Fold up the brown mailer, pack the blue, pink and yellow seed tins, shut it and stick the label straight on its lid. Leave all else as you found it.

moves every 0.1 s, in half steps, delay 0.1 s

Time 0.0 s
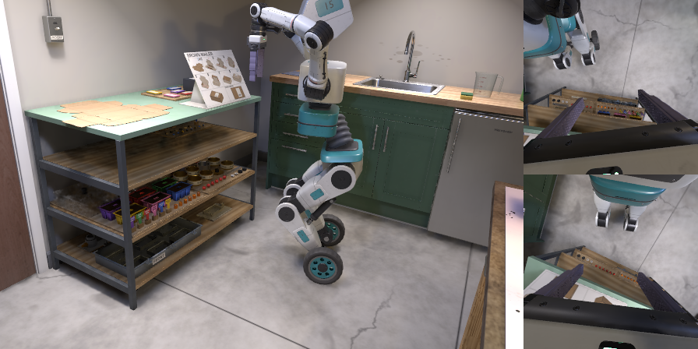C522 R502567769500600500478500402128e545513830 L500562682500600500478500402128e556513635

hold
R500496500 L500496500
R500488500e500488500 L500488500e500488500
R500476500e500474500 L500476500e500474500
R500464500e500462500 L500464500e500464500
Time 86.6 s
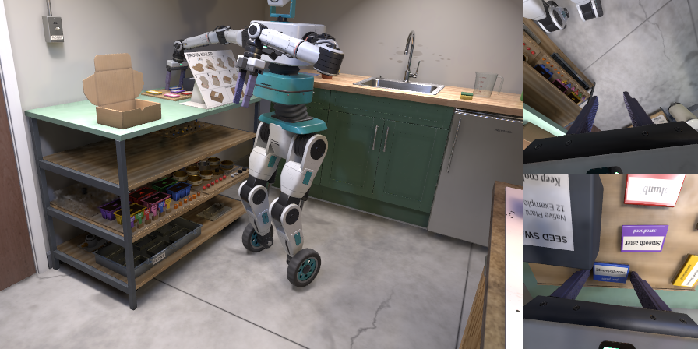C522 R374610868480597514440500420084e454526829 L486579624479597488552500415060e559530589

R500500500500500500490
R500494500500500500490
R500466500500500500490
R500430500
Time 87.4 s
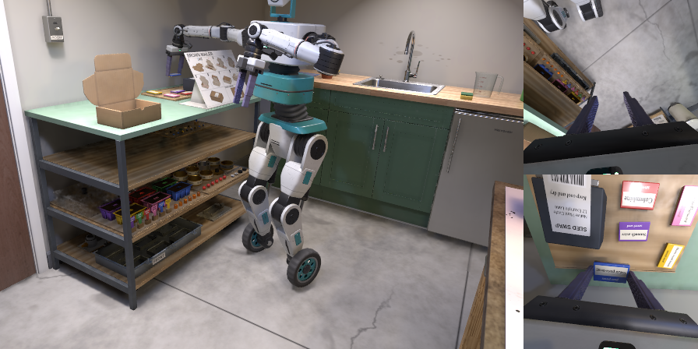C522 R374587868480597514440499420080e458524831 L486579624479597488552500415060e559530589

hold
hold
R506500442494496499500
R516500387486494498500
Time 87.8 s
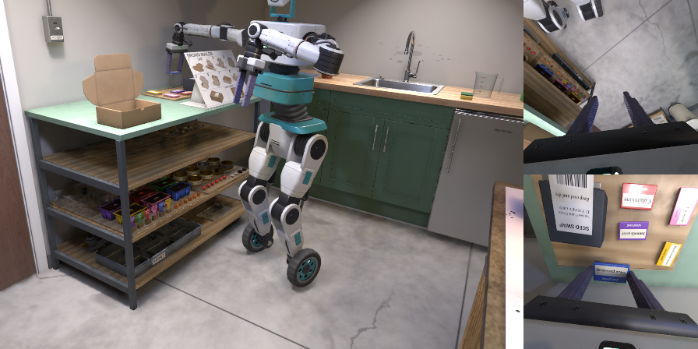C522 R375586867480597514440499420080e458524831 L486578624479597488552500415060e559530589

R522498365483492498500
R521496366480492497500e529504511
R517498364482492496500
R514496363484492495500
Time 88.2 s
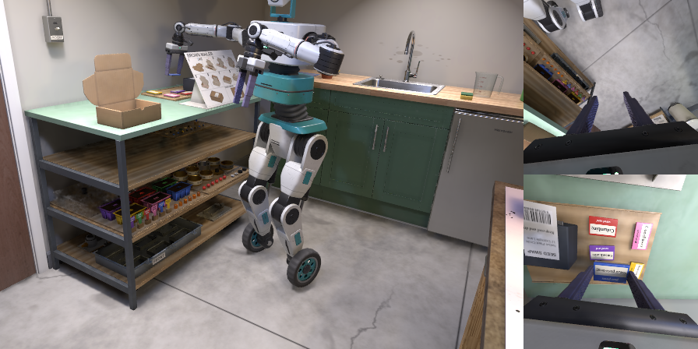C522 R379586838481598502445491417080e466523835 L486579624479597488552500415060e559530589

R512494365486492495500
R509492364486492495500e484508495
R503490366489492496500
R499488367494492495500
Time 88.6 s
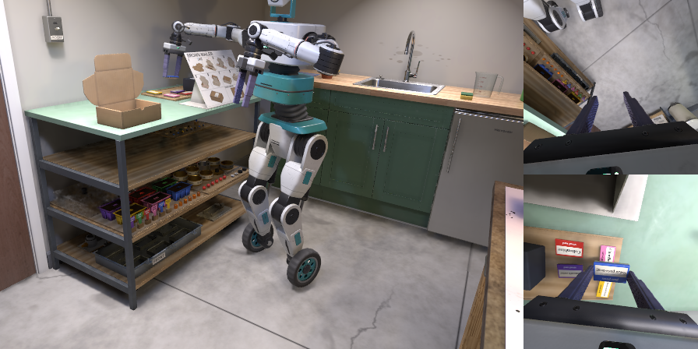C522 R382584809484598492449485415080e465523834 L486579624479597488552500415060e559530589

R498488368497492492500
R496486370498494491500
R498486373501494492500
R501486373502494493500
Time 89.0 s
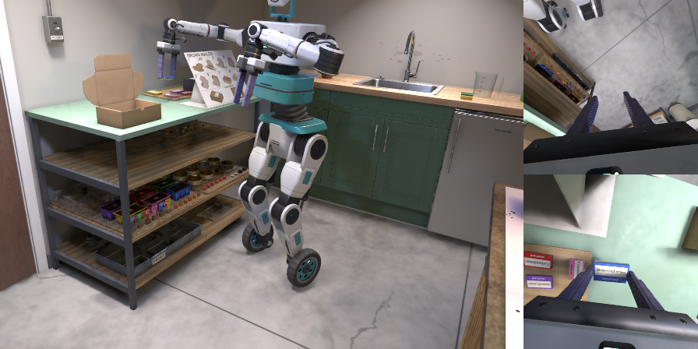C522 R381582781490599490452487413080e453524829 L486578624479597487552500415060e559530589

R507488374504496495500
R513490372505496494500
R517492374507496492500
R518494375508496494500e428502416
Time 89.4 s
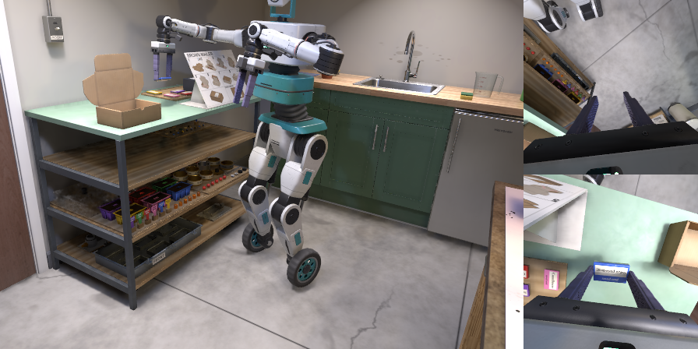C522 R384579753496600494455492411080e437526816 L486578624479597487552500415060e559530589

R515496375509498498500e434496407 Le502496499
R510500374508500501500
R497504374507500502500
R484508377508500504500
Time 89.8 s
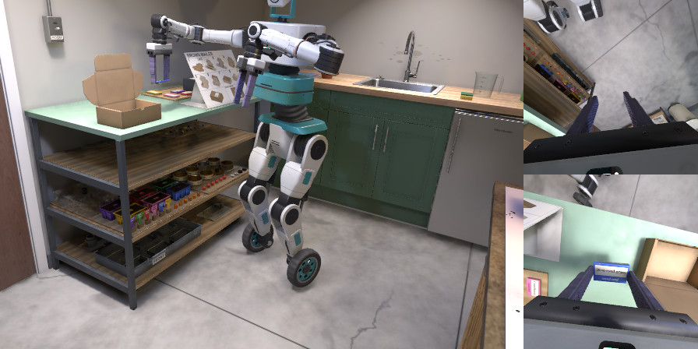C522 R387579726497600501456500410080e422526795 L486579624479597487552500415060e559530589

R468512379507502510500
R453516382505502514500
R441518387505502516500
R435520391506504518500
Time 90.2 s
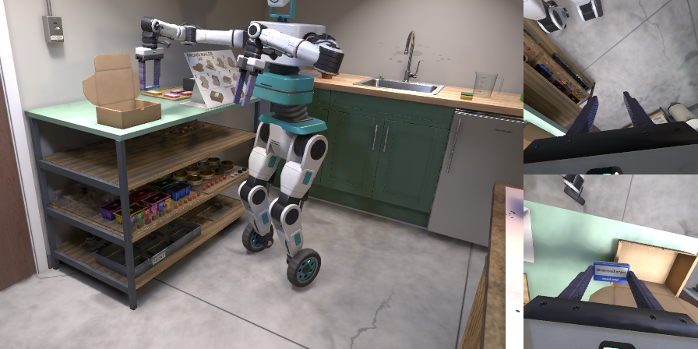C522 R379582700492599507454503411080e414526767 L486578624479597487552500415060e559530589

R434518404505504516500
R437516417503502518500
R449530436502500516500
R470566465
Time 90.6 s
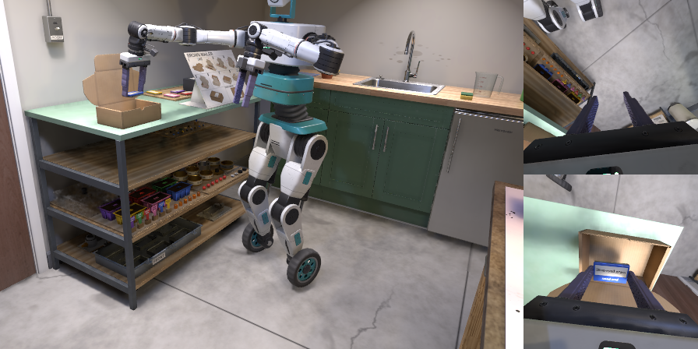C522 R367586679481598512452501412080e418525738 L486579624479597487552500415060e559530589

R487598493
R494610505498500501500
R498594504
R500558500
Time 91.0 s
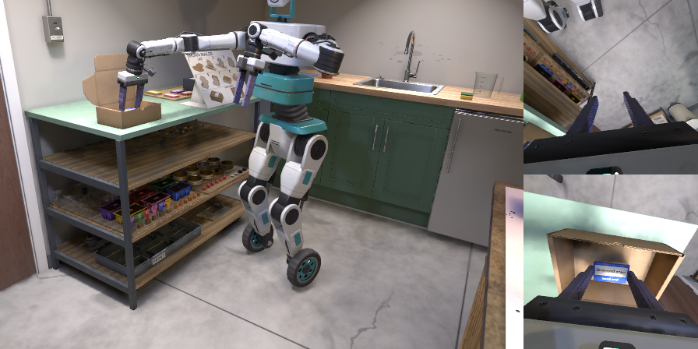C522 R364606677479597512452500413080e421533731 L486578624479597488552500415060e559530589

R499526498500500500518
R498508501
hold
hold
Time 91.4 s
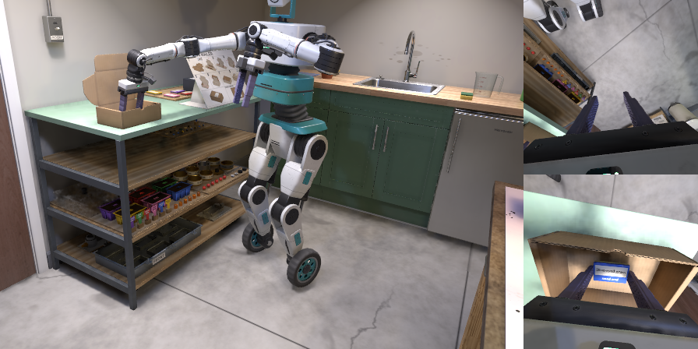C522 R364611677479597512452500413080e422537729 L486579624479597488552500415060e559530589

hold
hold
R500480500
R500432500
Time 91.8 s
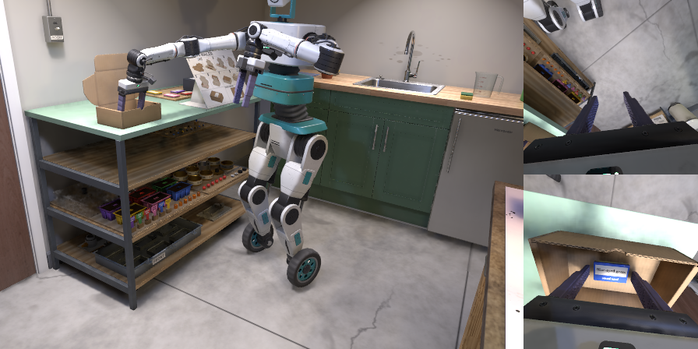C522 R364611677479597512452500412098e422537730 L486579624479597488552500415060e559530589

R500392500
R500384500
R501408502500500500500
R501452502
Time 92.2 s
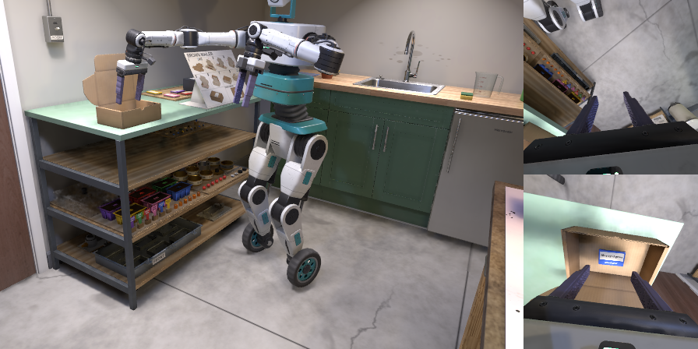C522 R364590677479597511452500412098e420528731 L486578624479597488552500415060e559530589

hold
hold
hold
hold
hold
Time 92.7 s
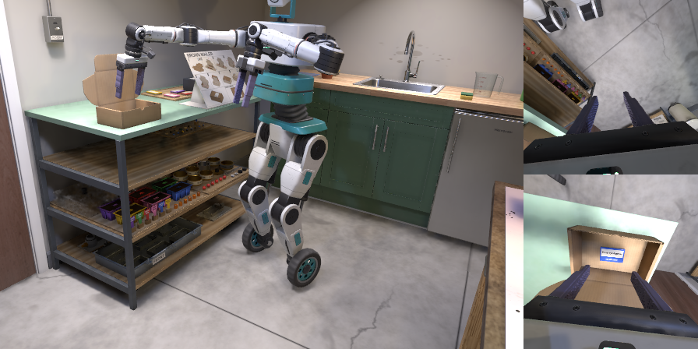C522 R364586677479597512452500412098e420525732 L486579624479597488552500415060e559530589

R500500500
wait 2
R518494534499506498500
R539490571498510497500
R547488595496514495500
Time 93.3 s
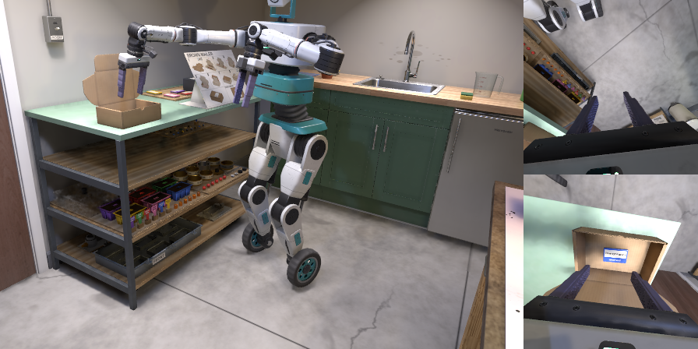C522 R367585682479597512449500414098e418525736 L486579624479597488552500415060e559530589

R555486604495516494500
R558486612496518491500
R557486617496520491500
R554488620496522491500
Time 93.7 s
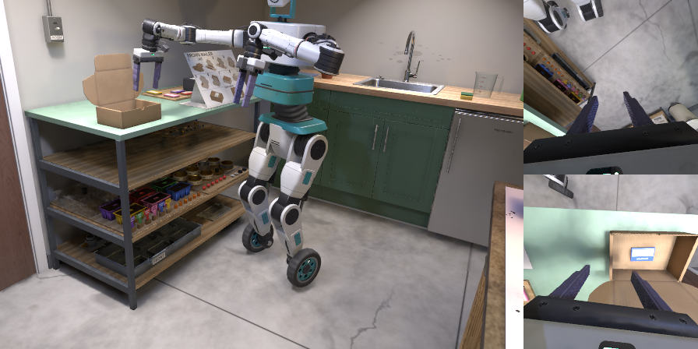C522 R378582704484598510440498420098e414526764 L486579624479597488552500415060e559530589

R549490624494526489500
R539492626493528488500
R524496627491534489500
R512502627491540489500
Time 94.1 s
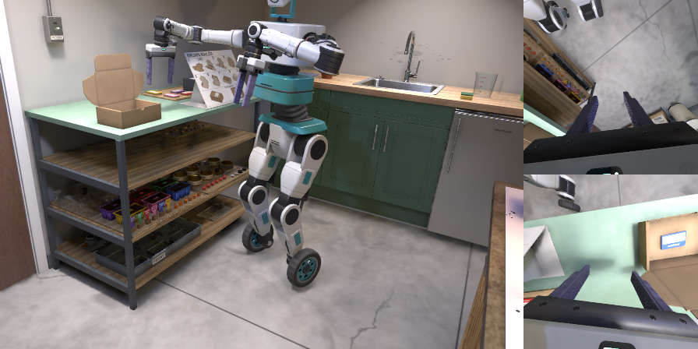C522 R387580731492599507425498433098e420526791 L486579624479597488552500415060e559530589

R497508628492548486500
R488514625495556486500
R484522623497566487500
R485524625501570489500
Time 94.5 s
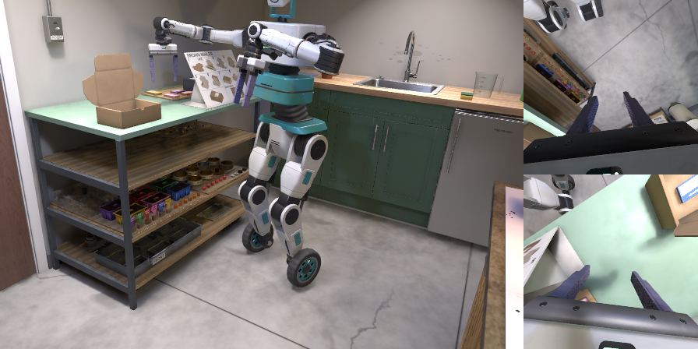C522 R386582758502600502406503467098e432526811 L486579624479597488552500415060e559530589

R489520627508572491500
R493514629515568493500
R498506632522564496500
R499496634527558499500
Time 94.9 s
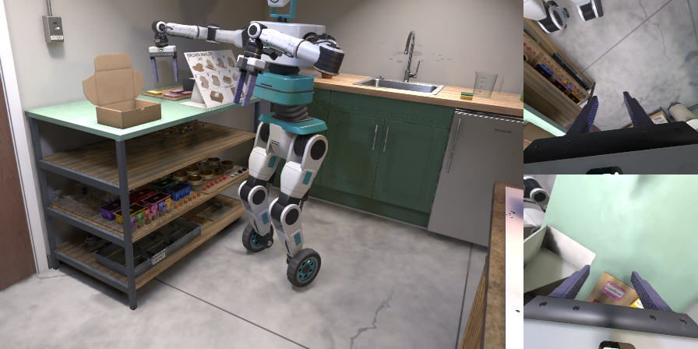C522 R383586786511599506402509519098e440526819 L486579624479597488552500415060e559530589

R502490634530554503500
R504504613526542505500
R502544562515522503500
R501566517
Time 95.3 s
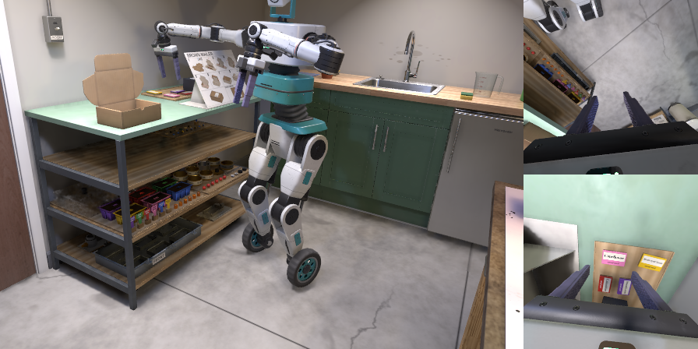C522 R383587812513597519416501554098e445525823 L486578624479597488552500415060e559530589

R499544498
hold
hold
R500500500
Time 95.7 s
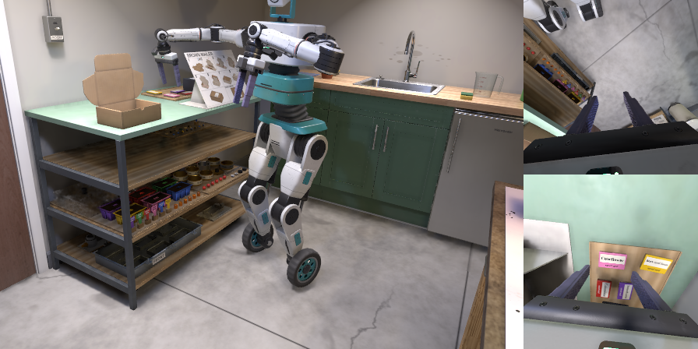C522 R383595812514597520416500554098e445525823 L486578624479597488552500415060e559530589

R500514500500498500500
R500548503500494500500
R498568501500492500500
R500562500
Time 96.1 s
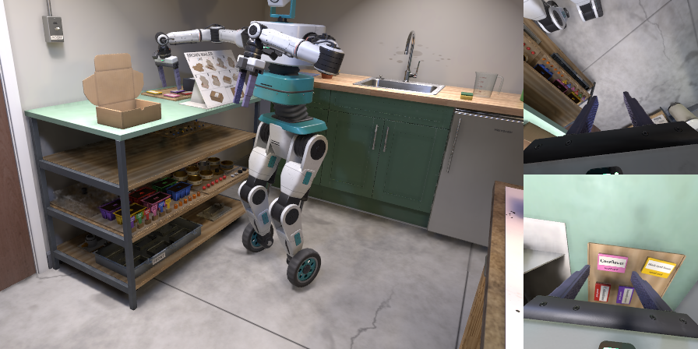C522 R383601813513597521414500552098e445525823 L486579624479597488552500415060e559530589

R500542500
R500526500
R500514500500500503460
R500506500500500503460
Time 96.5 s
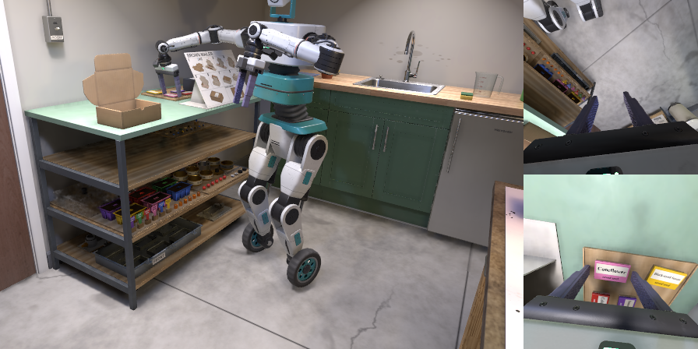C522 R383610813513597521414500551098e444526822 L486578624479597488552500415060e559530589

R500500500500500500460
hold
R499500498500500500460
R499500498500500500490
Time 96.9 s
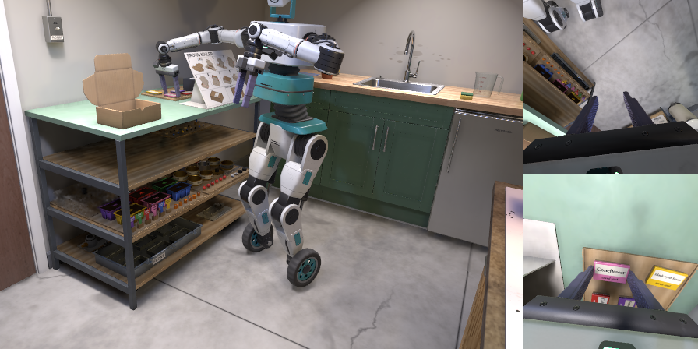C522 R383610813512597521414500551079e444526822 L486579624479597488552500415060e559530589

R500488500500500500490
R500456500500500500490
R500418500
R500386500
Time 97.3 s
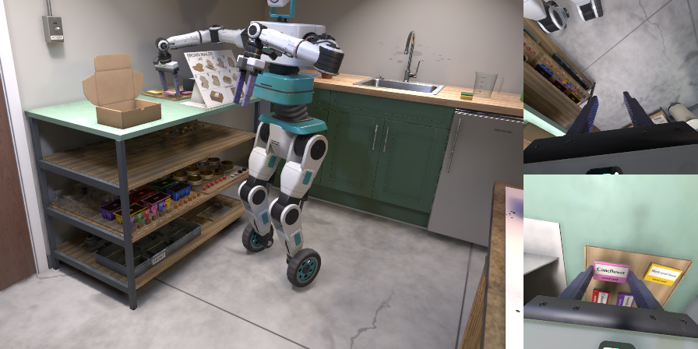C522 R383604812512597521414500551079e445526823 L486579624479597488552500415060e559530589

R501390502
R501438502
hold
hold
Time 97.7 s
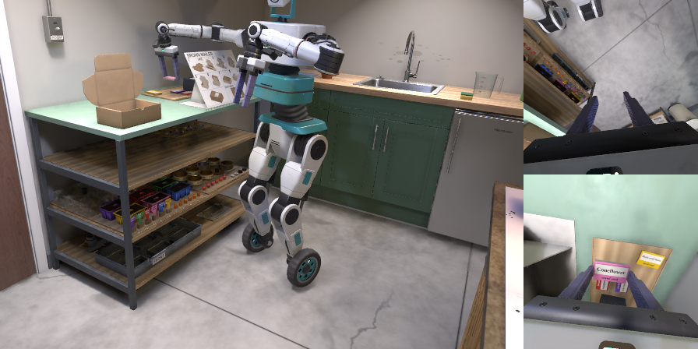C522 R383586813512597521414500551079e446524824 L486579624479597488552500415060e559530589

hold
R501496436476488501500
R502490370453474501500
R500482346445468504500
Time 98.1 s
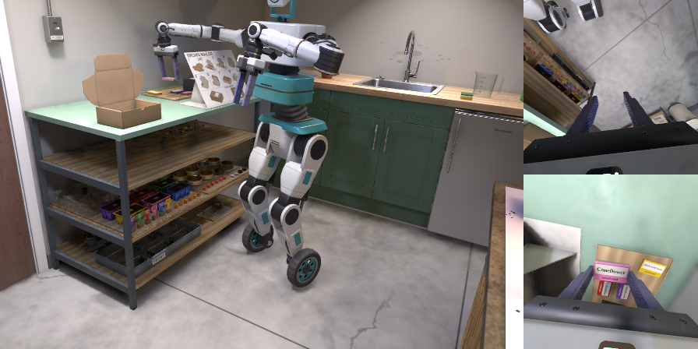C522 R384586803511599510411505545079e446524824 L486578624479597488552500415060e559530589

R503476346448468507500
R505468352454468512500
R508460356463466518500
R510450361476462521500
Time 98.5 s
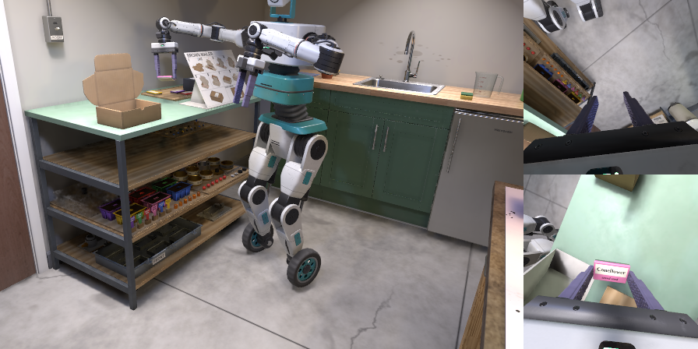C522 R385580771506597478402510519079e445524823 L486578624479597488552500415060e559530589

R513442369487462523500
R512442375500460523500
R508446376509458526500
R501460373517456525500e419500408 Le502500499
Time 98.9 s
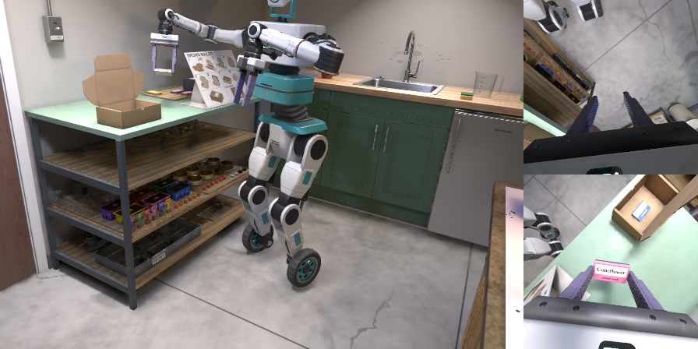C522 R388568743497596473401494488079e438526817 L486578624479597487552500415060e559530589

R494476371521458521500e420494385
R484496371523460517500e423492367
R476514373525460516500
R464530377524458515500
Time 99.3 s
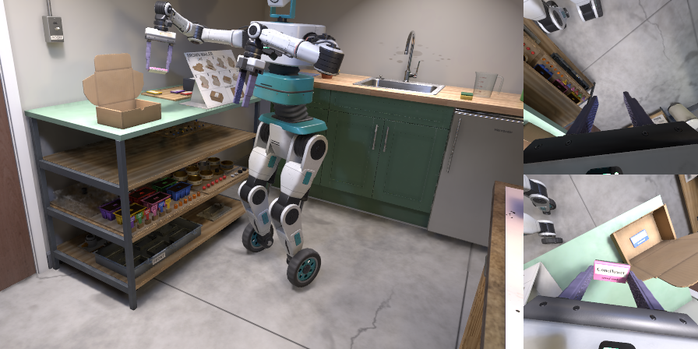C522 R386564715489599487411485456079e421525793 L486579624479597487552500415060e559530589

R456544383524458512500
R445558391526458511500
R437564402526458511500
R439560421523460507500
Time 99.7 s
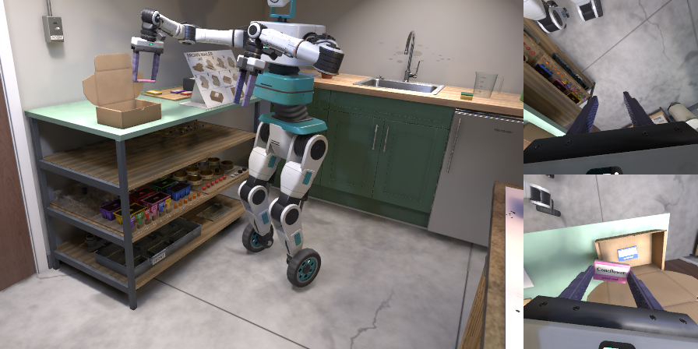C522 R376574690484599502431491428079e414525761 L486578624479597487552500415060e559530589

R444556437519466505500
R448556449515470503500
R465570471508482504500
R487586493
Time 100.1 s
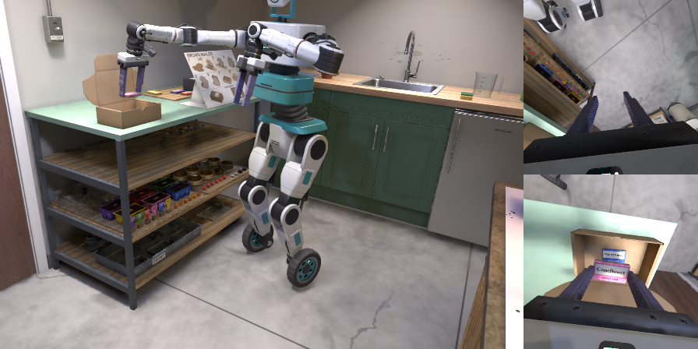C522 R365586677480597512451501413079e419526733 L486579624479597487552500415060e559530589

R495596504
R498590504
R498562501
R500532500500500500519
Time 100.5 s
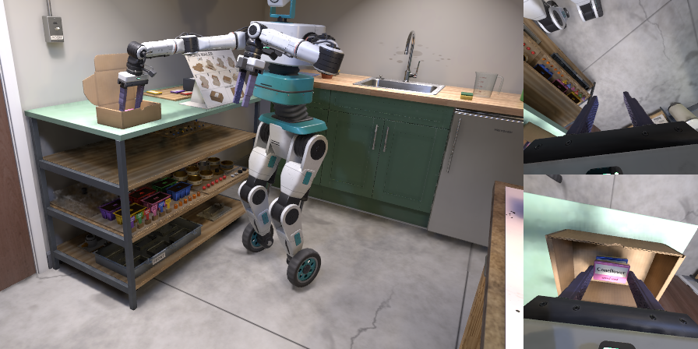C522 R365606677479597512451500413079e421534731 L486579624479597488552500415060e559530589

R500512500
hold
hold
hold
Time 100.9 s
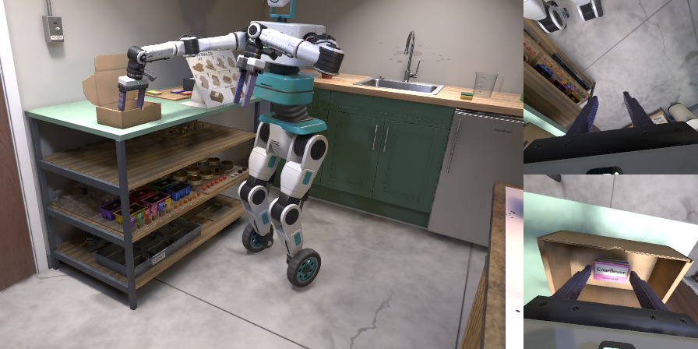C522 R364608677479597512452500413098e421536730 L486579624479597488552500415060e559530589

hold
R500492500
R500454500
R500412500
R501398502
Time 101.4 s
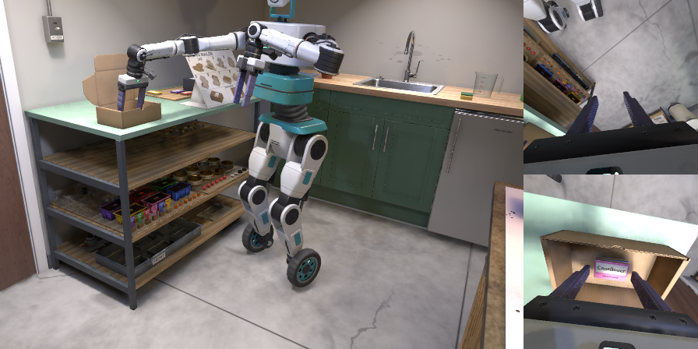C522 R364604677479597512452500413098e421535731 L486579624479597488552500415060e559530589

R501412502
R500448500
hold
hold
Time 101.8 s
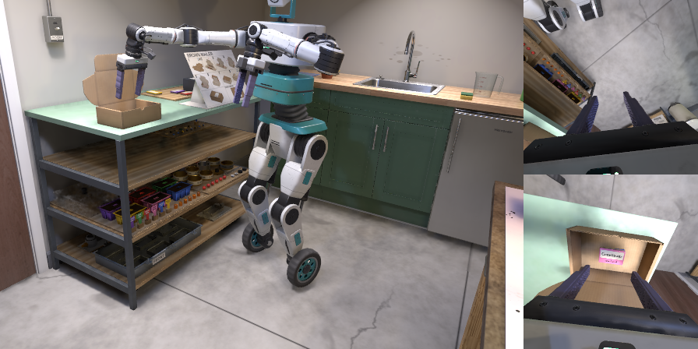C522 R364586677479597511452499413098e420526732 L486578624479597488552500415060e559530589

hold
R516494528500500500494
R535486556500500503500
R545484572500500503487
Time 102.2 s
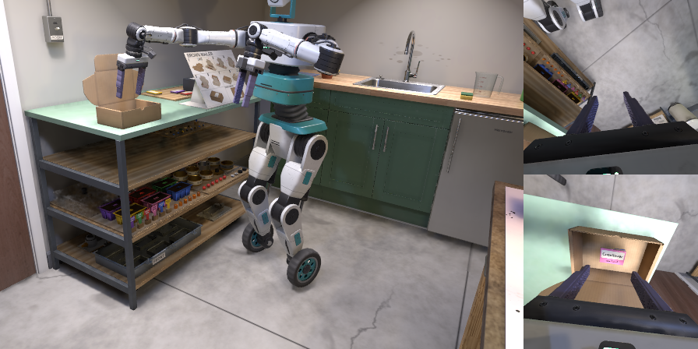C522 R366586678479597512452500412098e419526735 L486579624479597488552500415060e559530589

R552482584500500503500
R559478601501500502493
R557478617502500503500
R546478626504500502492
